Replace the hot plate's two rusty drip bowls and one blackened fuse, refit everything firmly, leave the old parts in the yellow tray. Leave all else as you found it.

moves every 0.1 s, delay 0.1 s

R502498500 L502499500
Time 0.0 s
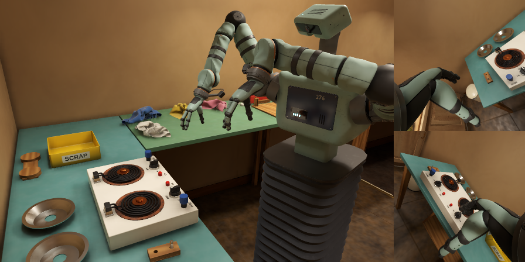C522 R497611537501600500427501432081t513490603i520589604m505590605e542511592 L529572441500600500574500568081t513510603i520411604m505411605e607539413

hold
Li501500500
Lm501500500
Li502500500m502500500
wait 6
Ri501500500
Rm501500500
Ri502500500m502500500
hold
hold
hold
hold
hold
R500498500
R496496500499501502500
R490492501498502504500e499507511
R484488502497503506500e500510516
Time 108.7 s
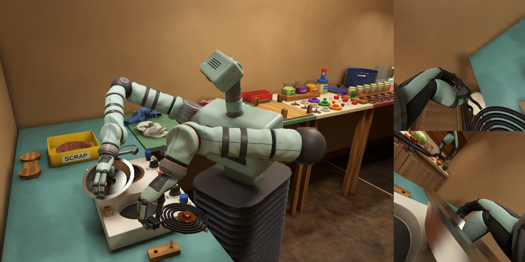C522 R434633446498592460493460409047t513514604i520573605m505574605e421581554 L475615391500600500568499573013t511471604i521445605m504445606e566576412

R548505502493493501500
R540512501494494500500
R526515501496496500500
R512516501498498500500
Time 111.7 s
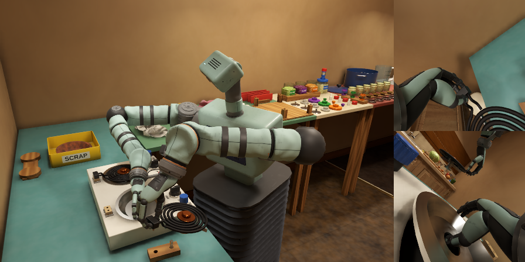C522 R454653446502587450503450413060t513506604i520579605m506580605e416606549 L475615391500600500568499573013t511471604i521445605m504445606e566576412

Rt500491499i500504499m500501500
Rt500499500i500497500m500498500
Rt500502501i500495501
Rm500498500 Lt504473487
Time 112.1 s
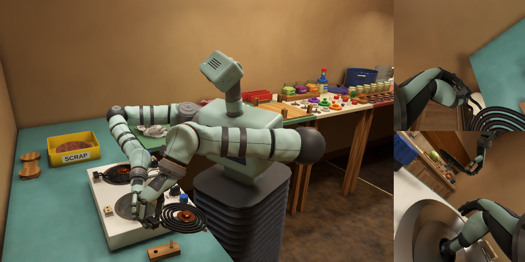C522 R454653446502587450503450413073t512496604i520583605m506582605e416606549 L475615391500600500568499573013t511471604i521445605m504445606e566576412

hold
hold
hold
hold
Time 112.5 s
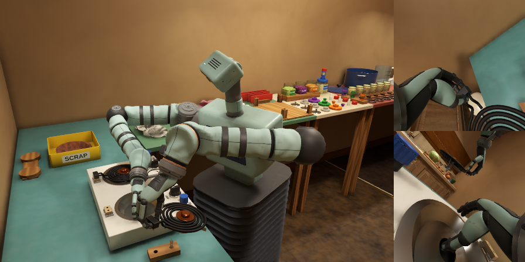C522 R454653446502587450503450413071t512498605i520581606m506581605e416606549 L475615391500600500568499573013t512471604i521445605m504445606e566576412

hold
R501491505 L497498507501501499500
R501483509 L491499514501503499500
R500475511 L483499524501504499500
R499470512 L476499533502505498500e473496508
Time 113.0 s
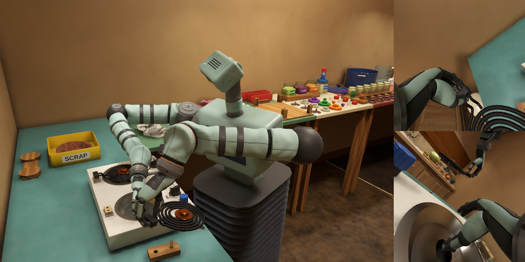C522 R454650447501587450503450413071t512498605i520581606m506581605e416603551 L473615393501600501570499572013t512471604i521445605m504445606e564575412

R495466515501501500500 L471499537502507497500e468496511
R489466519504502500500 L469500539502507497500e465500512
R480478529507503500500 L469501540503507497500e465501514
R472491538509505499500 L469500541503507498500
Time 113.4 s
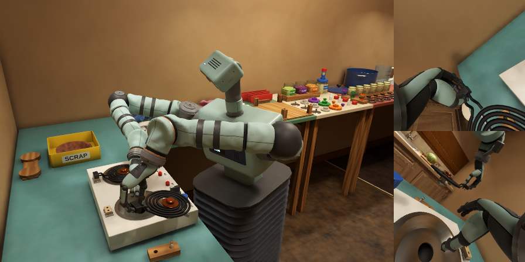C522 R450635456500589454501454411071t512498605i520581606m506581605e419587563 L459616411505600503577494564013t513471604i521445605m504445606e548574418

R469497543510506499500 L469500541502507498500
R469498544510506500500 L470500541502508498500
R471499541510505500500e514488536 L470500540502508498500
R473499537510504500500e513493531 L470502539502507498500t501473486
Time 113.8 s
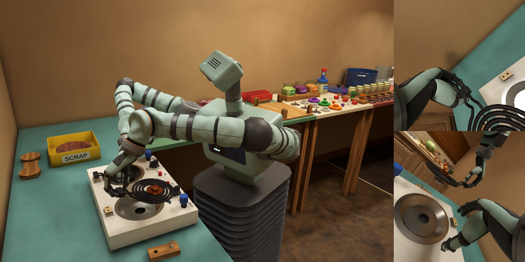C522 R436635475498594467493467406071t512498605i520581606m506580605e424580583 L444617429509599505584490554013t513471604i521445605m504445606e532575427

R480499528508504500500e509498522 L472509536502506498500
R488499519505503500500 L476518532502506498500
R495499509 L485529521502504499500
L494536510501502499500
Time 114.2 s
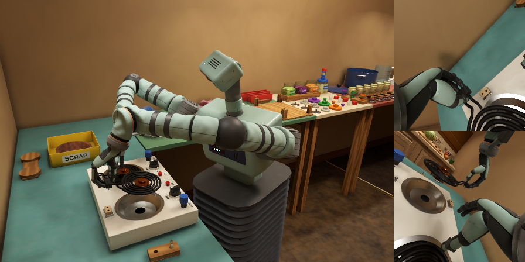C522 R428635486497597475488475404071t512498605i520581606m506580605e428580591 L432624444513599507588486546013t512471604i521445605m504445606e520581436

L500530502
L503519500
L503507500
hold
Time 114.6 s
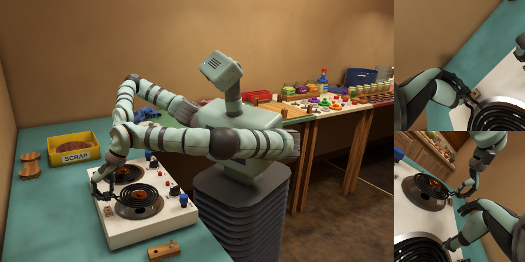C522 R428635486497597476488476404071t512498605i520581606m506580605e428580591 L431636446513599507588485545013t512471604i521445605m504445606e519586435

hold
hold
L502498500
hold
hold
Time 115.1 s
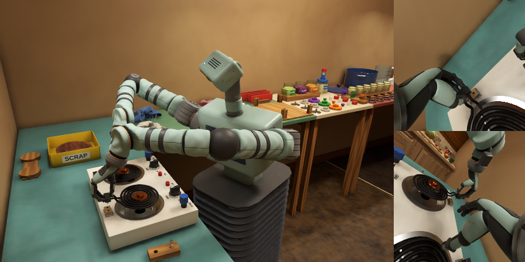C522 R428635486497597476488476404071t512498605i520581606m506580605e428580590 L431636446513599507588485545013t512471604i521445605m504445606e519586435

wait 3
L503497499
R502498499
hold
hold
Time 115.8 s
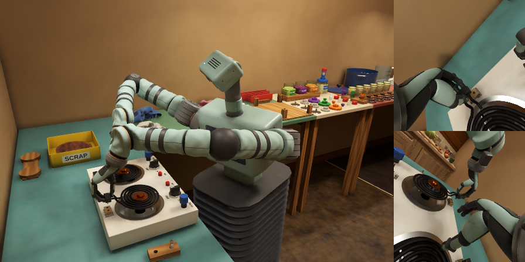C522 R428635486497597476488476404071t512498605i520581606m506580605e428580590 L431636445513599507588485545013t512471604i521445605m504445606e519586435

hold
hold
hold
L502498500499498499500
L502499501497497499500
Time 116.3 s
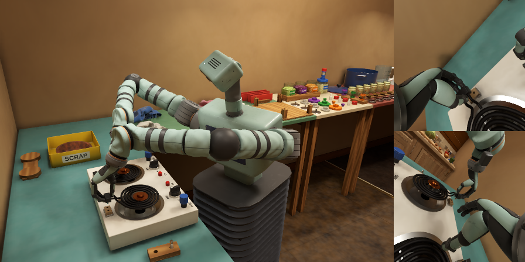C522 R428635486497597476488476404071t512498605i520581606m506580605e428580590 L431636445513599506588485546013t512471604i521445605m504445606e519585435

L502500502496496499500
L502501502496495499500
L502503501497496499500
L502505501498498499500
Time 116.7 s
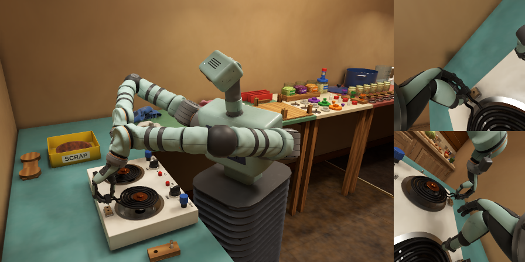C522 R428635486497597476488475404071t512498605i520581606m506580605e428580590 L431638446513599502585488551013t512471604i521445605m504445606e518584437

R502498500 L502507501499499499500
L502507500
L502504500
hold
